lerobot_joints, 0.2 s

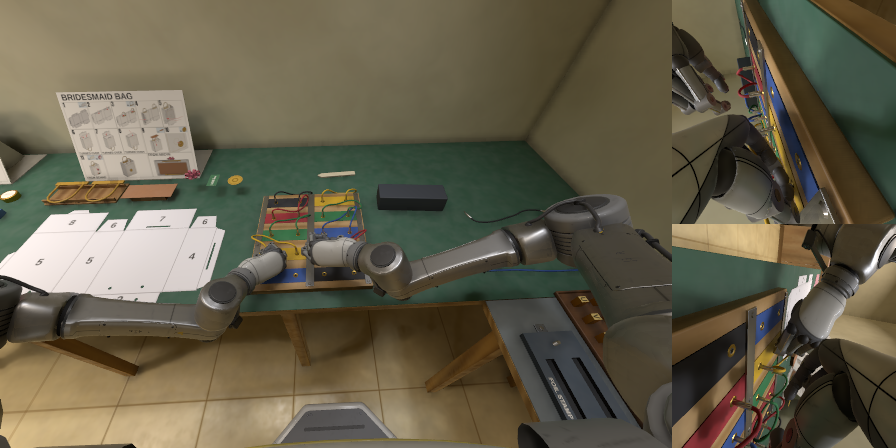R joints 59 45 -100 117 -31 -41 32, 552 16 82, 87 13 -48, -15 99 0, 20, tips 16 25 122, 17 76 124, 6 47 80, -11 44 71. L joints 42 58 -94 118 -39 -56 38, 555 173 31, 82 29 -49, -33 94 1, 0, tips 19 -45 123, 19 -61 124, 7 -48 68, -11 -47 60. Torso joints 733. Base. Head -2 49. Camera 133 -3 629, 66 -3 -75, -4 -100 0
{"right_j1.pos": 59.0, "right_j2.pos": 45.1, "right_j3.pos": -100.3, "right_j4.pos": 116.5, "right_j5.pos": -31.5, "right_j6.pos": -41.1, "right_j7.pos": 31.5, "right_grip.pos": 19, "right_thumb_x.pos": 15.5, "right_thumb_y.pos": 25.2, "right_thumb_z.pos": 122.1, "right_index_x.pos": 17.2, "right_index_y.pos": 75.7, "right_index_z.pos": 123.7, "right_middle_x.pos": 6.2, "right_middle_y.pos": 46.5, "right_middle_z.pos": 79.7, "right_ring_x.pos": -10.7, "right_ring_y.pos": 43.7, "right_ring_z.pos": 71.1, "left_j1.pos": 41.7, "left_j2.pos": 57.8, "left_j3.pos": -94.0, "left_j4.pos": 118.1, "left_j5.pos": -38.8, "left_j6.pos": -55.9, "left_j7.pos": 38.3, "left_grip.pos": 0, "left_thumb_x.pos": 18.6, "left_thumb_y.pos": -44.5, "left_thumb_z.pos": 122.6, "left_index_x.pos": 18.9, "left_index_y.pos": -61.3, "left_index_z.pos": 123.6, "left_middle_x.pos": 7.2, "left_middle_y.pos": -48.3, "left_middle_z.pos": 68.0, "left_ring_x.pos": -10.8, "left_ring_y.pos": -47.1, "left_ring_z.pos": 59.9, "t1.pos": 732.7, "forward.pos": 0.0, "left.pos": 0.0, "turn_left.pos": 0.0, "pan.pos": -2.3, "tilt.pos": 48.6}

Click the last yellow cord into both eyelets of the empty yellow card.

{"right_j1.pos": 58.9, "right_j2.pos": 45.1, "right_j3.pos": -100.3, "right_j4.pos": 116.5, "right_j5.pos": -31.5, "right_j6.pos": -41.1, "right_j7.pos": 31.5, "right_grip.pos": 19, "right_thumb_x.pos": 15.9, "right_thumb_y.pos": 25.0, "right_thumb_z.pos": 122.2, "right_index_x.pos": 17.4, "right_index_y.pos": 75.2, "right_index_z.pos": 123.6, "right_middle_x.pos": 6.2, "right_middle_y.pos": 46.6, "right_middle_z.pos": 79.9, "right_ring_x.pos": -10.6, "right_ring_y.pos": 43.7, "right_ring_z.pos": 71.2, "left_j1.pos": 42.1, "left_j2.pos": 57.9, "left_j3.pos": -93.9, "left_j4.pos": 118.5, "left_j5.pos": -38.1, "left_j6.pos": -56.0, "left_j7.pos": 37.8, "left_grip.pos": 0, "left_thumb_x.pos": 18.6, "left_thumb_y.pos": -42.5, "left_thumb_z.pos": 122.6, "left_index_x.pos": 18.9, "left_index_y.pos": -63.3, "left_index_z.pos": 123.6, "left_middle_x.pos": 7.2, "left_middle_y.pos": -48.7, "left_middle_z.pos": 68.6, "left_ring_x.pos": -10.8, "left_ring_y.pos": -46.6, "left_ring_z.pos": 60.4, "t1.pos": 733.0, "forward.pos": -0.1, "left.pos": 0.1, "turn_left.pos": 0.0, "pan.pos": -2.3, "tilt.pos": 48.6}
